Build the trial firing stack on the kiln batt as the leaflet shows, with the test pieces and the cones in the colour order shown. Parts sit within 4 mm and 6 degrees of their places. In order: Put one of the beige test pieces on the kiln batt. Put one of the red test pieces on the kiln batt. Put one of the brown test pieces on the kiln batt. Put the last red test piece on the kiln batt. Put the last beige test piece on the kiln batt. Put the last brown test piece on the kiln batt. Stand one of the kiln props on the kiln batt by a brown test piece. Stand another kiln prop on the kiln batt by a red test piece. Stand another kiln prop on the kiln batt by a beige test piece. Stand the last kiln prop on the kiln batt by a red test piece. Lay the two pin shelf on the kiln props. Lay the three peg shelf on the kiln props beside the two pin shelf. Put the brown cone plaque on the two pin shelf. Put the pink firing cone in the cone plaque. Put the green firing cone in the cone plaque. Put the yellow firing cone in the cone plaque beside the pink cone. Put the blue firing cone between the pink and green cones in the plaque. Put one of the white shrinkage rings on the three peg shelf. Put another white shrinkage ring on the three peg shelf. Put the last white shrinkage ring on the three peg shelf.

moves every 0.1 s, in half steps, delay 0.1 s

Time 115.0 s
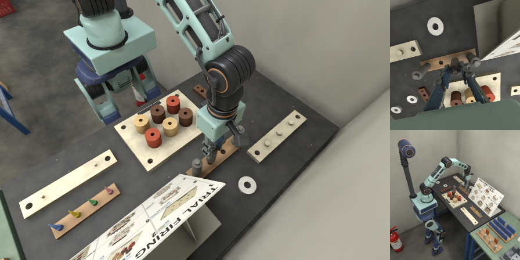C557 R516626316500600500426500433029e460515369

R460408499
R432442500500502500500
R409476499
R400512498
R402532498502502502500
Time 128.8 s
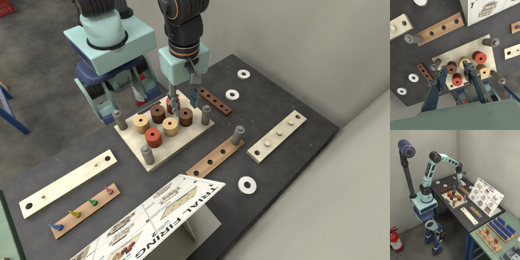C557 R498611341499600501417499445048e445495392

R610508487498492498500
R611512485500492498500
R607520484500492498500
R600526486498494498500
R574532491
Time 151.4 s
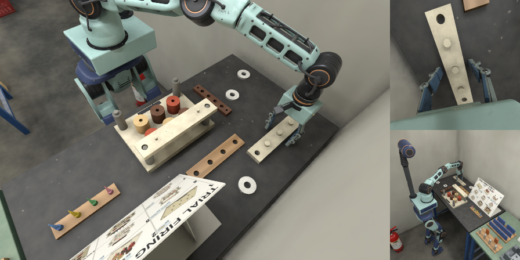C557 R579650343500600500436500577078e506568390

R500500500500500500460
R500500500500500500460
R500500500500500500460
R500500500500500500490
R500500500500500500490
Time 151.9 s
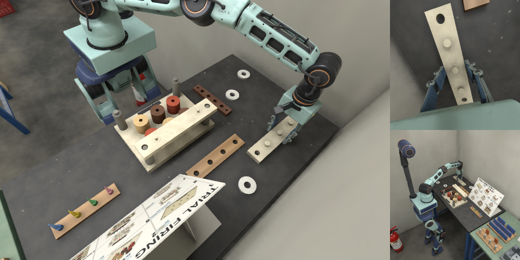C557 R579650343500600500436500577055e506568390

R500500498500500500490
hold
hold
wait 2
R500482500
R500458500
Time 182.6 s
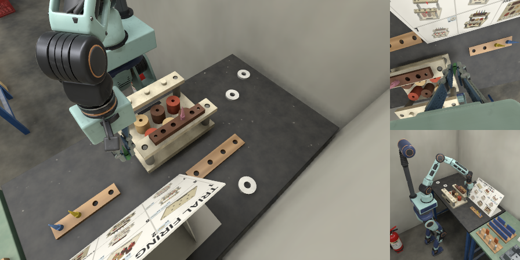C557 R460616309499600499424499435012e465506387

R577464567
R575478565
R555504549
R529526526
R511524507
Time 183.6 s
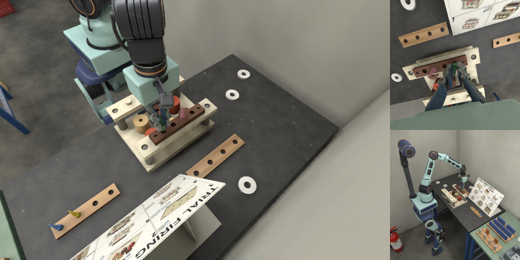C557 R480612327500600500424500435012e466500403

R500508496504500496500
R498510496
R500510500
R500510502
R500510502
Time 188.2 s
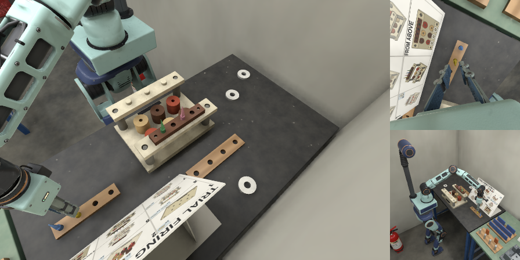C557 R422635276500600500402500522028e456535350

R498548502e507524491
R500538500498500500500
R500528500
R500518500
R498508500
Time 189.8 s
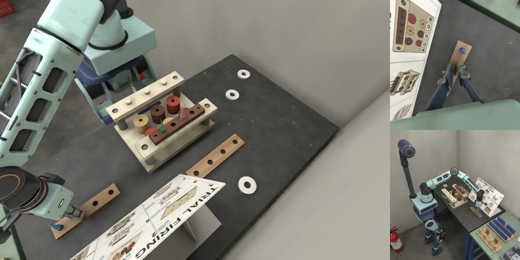C557 R422648276500600500402500521012e456541347

R502456502
R509424507
R518408514
R533404528e525446547
R546412540
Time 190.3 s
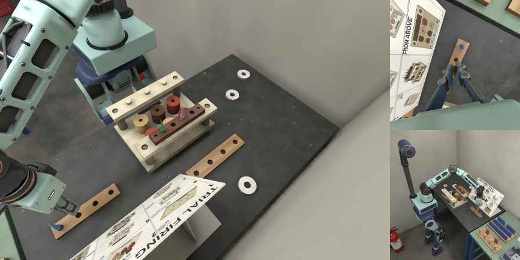C557 R424633277500600499402501521012e457532352

R561426549
R569438561
R577450565
R577458565e535462579
R581462568e533466580
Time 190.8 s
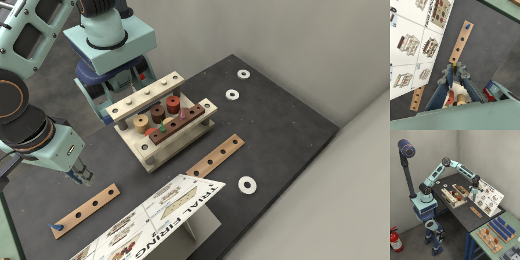C557 R440614291500600499402501521012e466517371

R582464570502500500500e525466581
R580464570e519468581
R581464568e513472580
R581464568e507474577
R581464568e503476575
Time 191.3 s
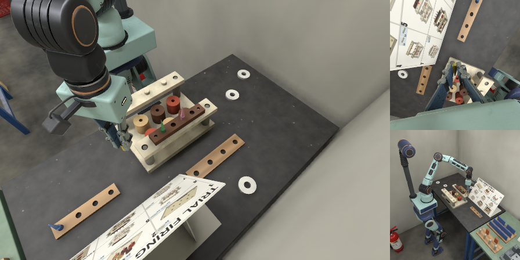C557 R461605310500600499402500521012e472508393

R581464568e502480571
R581466568e498484568
R582470570e496488566
R582476570e499492562
R581496568500500498500e506498553
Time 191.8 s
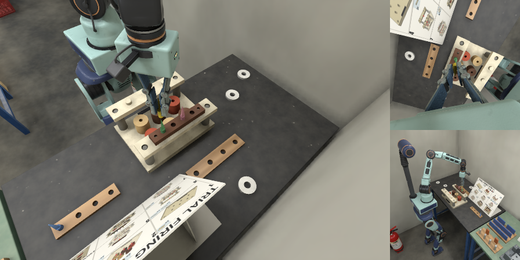C557 R483595329499600499402499521012e472503413

R575524565e515508544
R560558551
R540582533
R520578516
R505554505
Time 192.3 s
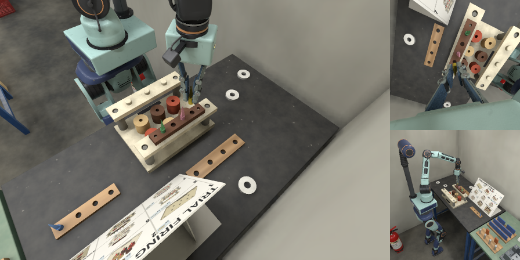C557 R500605344499600500402499521012e477506423

R500526500
hold
hold
hold
R498502500
R498506500
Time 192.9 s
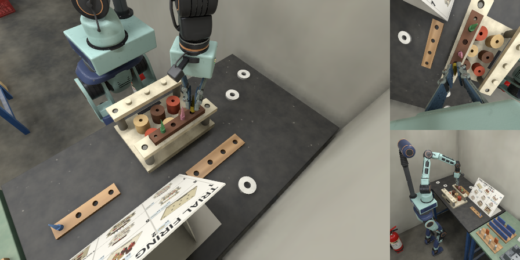C557 R501612344500600499402500521012e479507422

R498510500
R498510500
R498510500
R500510500
R500510500
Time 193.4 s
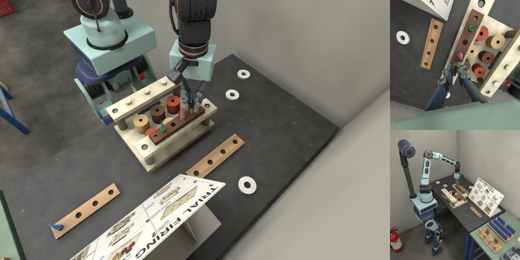C557 R500614344500600500402500521012e480508422

R500510500
R500510500
R500510500
hold
R500502500
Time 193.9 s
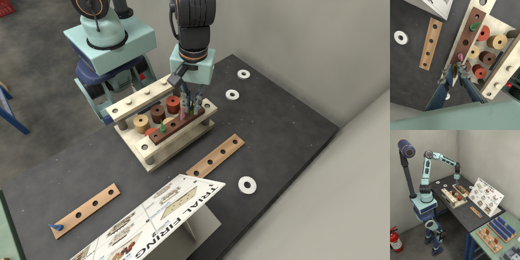C557 R500617344500600499402500521012e481509421

hold
hold
R500502500500500500514
R500502500500500500512
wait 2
R500500500
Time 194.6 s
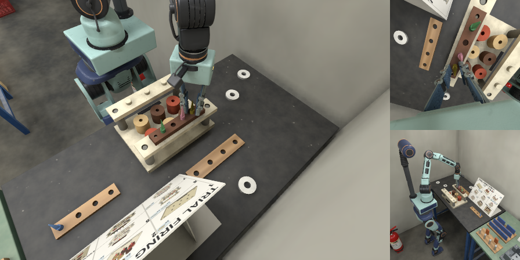C557 R500617344500600500402500521025e481509421

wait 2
R500480500e497498508
R500454500
R496424498
R487408490
R467414472
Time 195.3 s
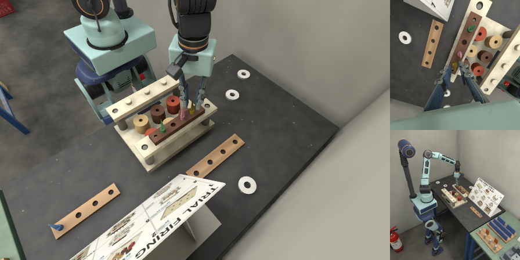C557 R500608344500600499402500521025e477506423

R443434453500500502503e477484475
R427470437e491494459
R420502430e499502443
R416524428502500500500e504508434
R418534430e504514430
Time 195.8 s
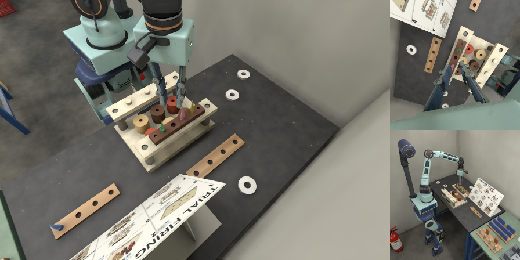C557 R485595331500600499402500521028e472502415

R420536430e504518430
R420538430e502522428
R419538432e499524425
R418538430
R420536430498500502500
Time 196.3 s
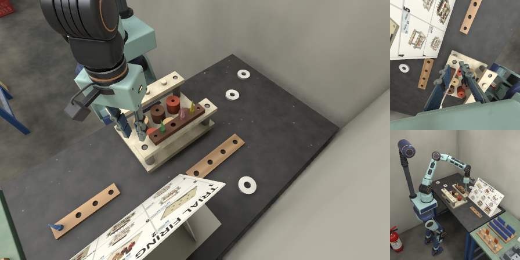C557 R464605312500600501402500521028e472507395

R419536432
R419538432
R421538432e477542421
R421538432e473546420
R421538432e465546423
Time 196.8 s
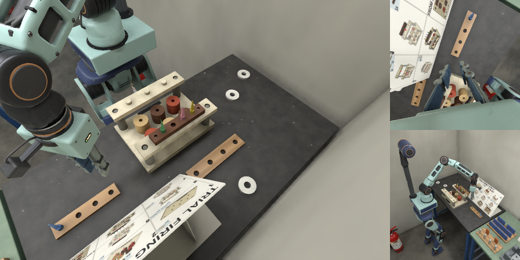C557 R442615294500600500402500521028e467517372

R419538432e457548424
R421538432500500500500
R423540433
R427542437
R447538453
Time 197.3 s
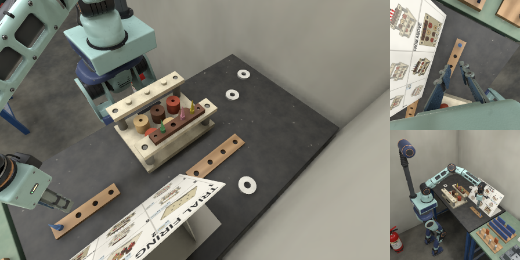C557 R421625275500600501402500521028e454531351

R467530470
R486516486
hold
hold
hold
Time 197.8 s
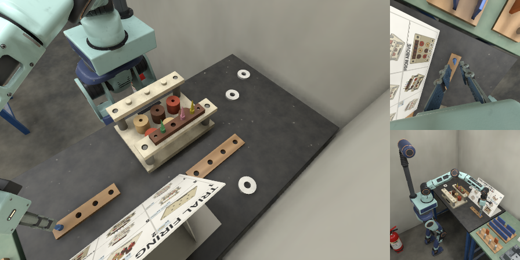C557 R412632268500600501402500521028e447539344

R502514498
R500530498
R500546498e505524491
R500552500e507528489
R500548500
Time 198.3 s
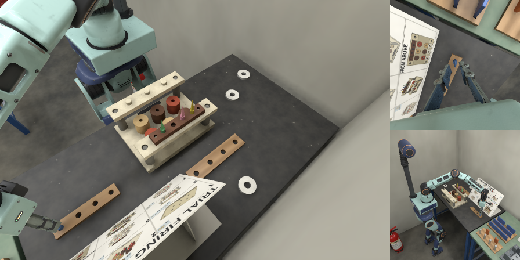C557 R412637267500600500402500522028e447541343

R500540500498498500500
R498528500
R500520500
hold
hold
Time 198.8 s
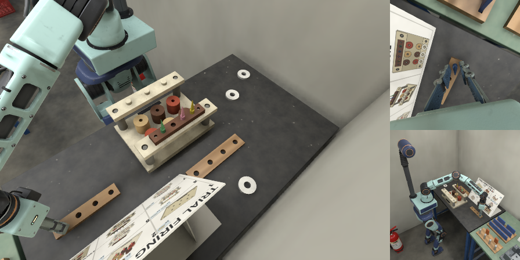C557 R412647267500600500402500521028e448546341

R500498500500500500472
R500500500
hold
hold
hold
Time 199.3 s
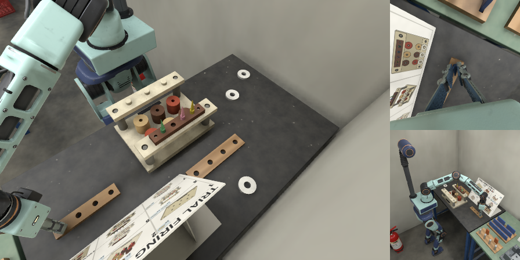C557 R412647267500600500402500521013e448546341

hold
hold
hold
R502480502
R505458505
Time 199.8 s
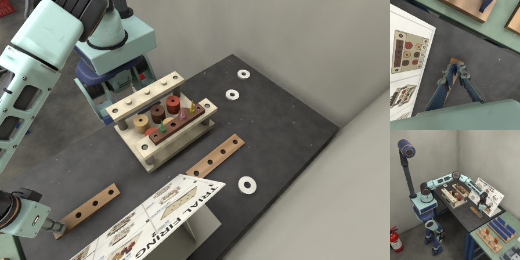C557 R413647267500600500402500521012e448546341

R524438521
R544430539
R562430554e556438557
R569438561
R571446561
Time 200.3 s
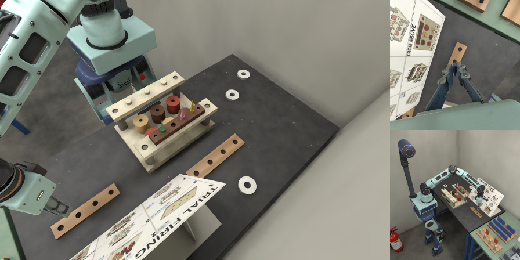C557 R423631277500600498402500521012e455533351

R573446563
R573448565
R573450563e537458575
R575450563502502500500e535462577
R577448565e527460580
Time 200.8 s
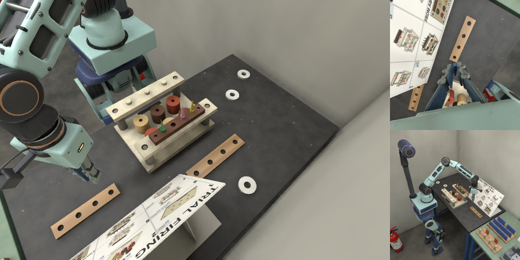C557 R442617294500600499402500521012e467518370

R575448565e519462579
R575450563e513466578
R577450563e507468577
R575450565e503470577
R575452565e499474572
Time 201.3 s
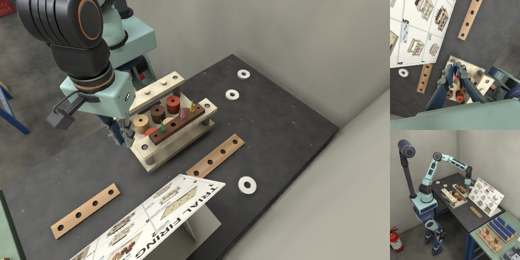C557 R462603311500600499402500521012e471507393

R577458565e498480570
R579478568e502488565
R577504567e508496555
R560544551e518508534
R540574533e529518511
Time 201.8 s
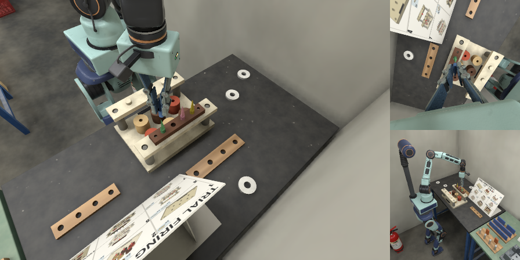C557 R482598329499600499402499521012e472503412

R520576516e527518497
R507554507500500498500e517512492
R502528502
hold
R500500500
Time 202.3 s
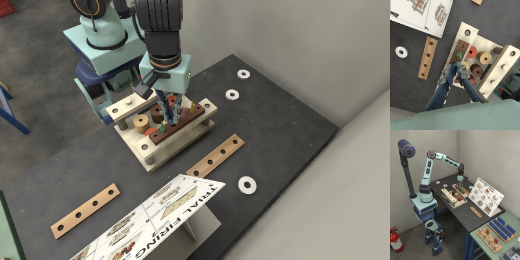C557 R486612333500600500402500521012e477507412

hold
hold
R502504500
R502508500
R502510498
R500510500
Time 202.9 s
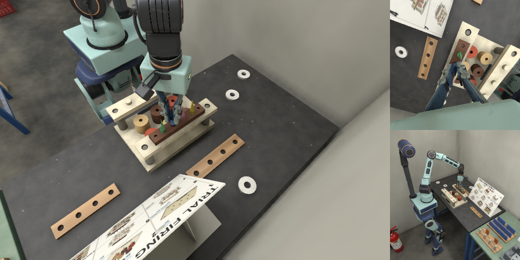C557 R487613333500600500402500521012e478507412

R500510500
R500510500
R500510500
R500510500
R500510500
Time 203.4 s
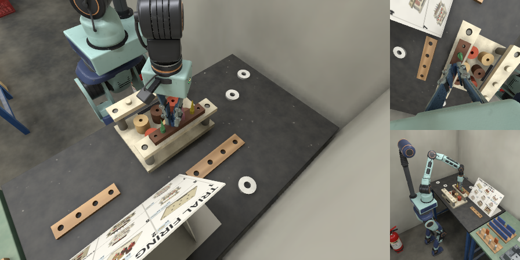C557 R487616333500600500402500521012e479508411

R500510500
hold
R500504500
hold
hold
R500500500
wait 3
R500500500500500500515
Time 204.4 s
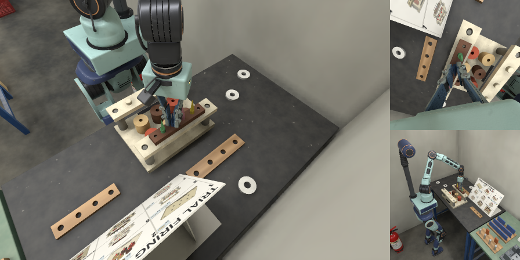C557 R487617333500600500402500521012e479508411

R500500500500500500512
hold
hold
hold
hold
R500480500
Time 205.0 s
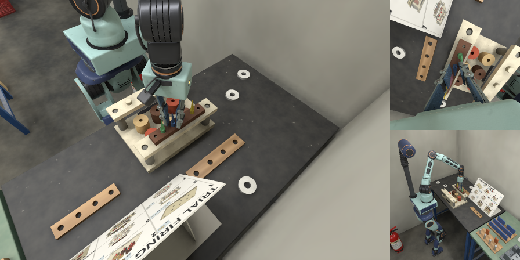C557 R487617333500600500402500521025e479508411

R502456500
R505426505500498500500
R514414516500494500500
R537430541500484500500e473476545
R561462564500474500540
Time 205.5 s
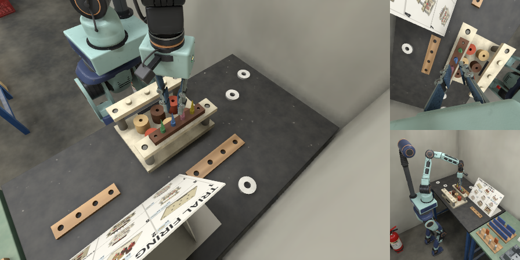C557 R489601335500600500402500518025e473503415

R573498577500468502540
R573524579502466502540
R572538575502466500540
R574542575502464498533e512510532
R572544575500464498500
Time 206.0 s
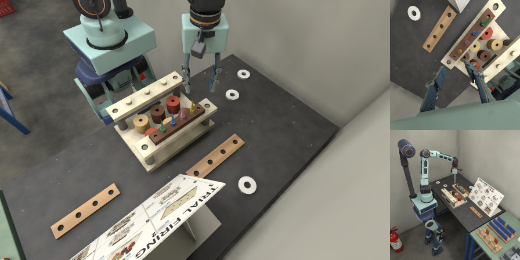C557 R508604355500600500401500488064e471501427

R570544575500464500500
R570544573500464500500
R570544573500466498500
R568548572502466498500e525524523
R568552572502464498500
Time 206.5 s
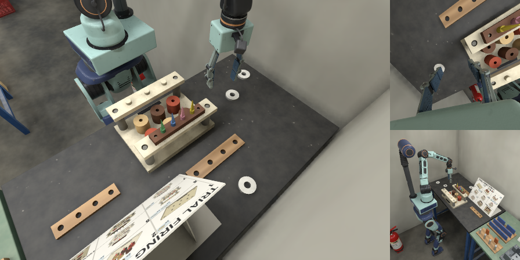C557 R526616375500600499410499456076e476505434

R564562568500464500500
R559568561500466498500
R546582550500470498500
R536588536500476498500e541546507
R520576520500486498500
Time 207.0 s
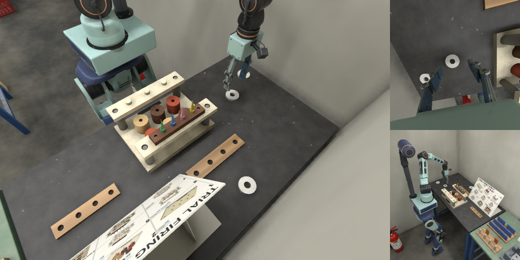C557 R541635391499600500428499431076e485515438

R509554509500494498500
R500526502
R500508500
hold
hold
hold
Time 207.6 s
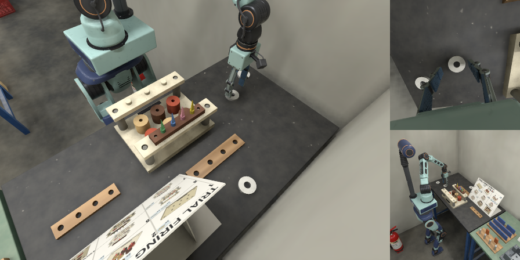C557 R543645393500600500431500427076e491521439

R494516497
R491530495
R495534495
R498524500
R500512500
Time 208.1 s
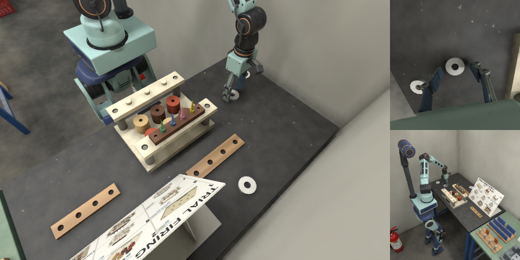C557 R542650393500600500431500427076e493523438

hold
R500502500
R500500500502500500460
R500500500502500500460
R500500500500500500460
R500502502500500500460
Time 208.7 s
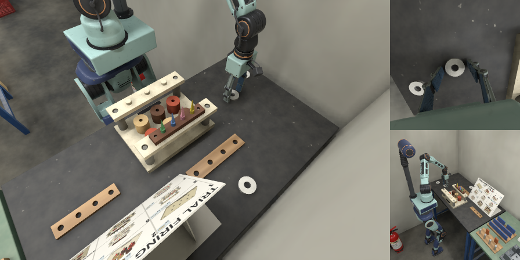C557 R542651392500600500431500427065e493524437

R500502502500500500460
R500502500500500500490
R500502500500500500490
R500502500500500500490
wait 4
R498484500
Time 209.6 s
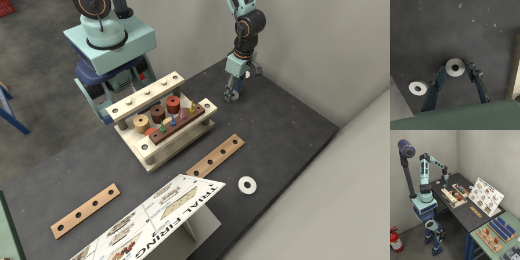C557 R542651392500600500431500427054e493524437

R494462499
R476438495e467462510
R459424489
R441424489
R427434485
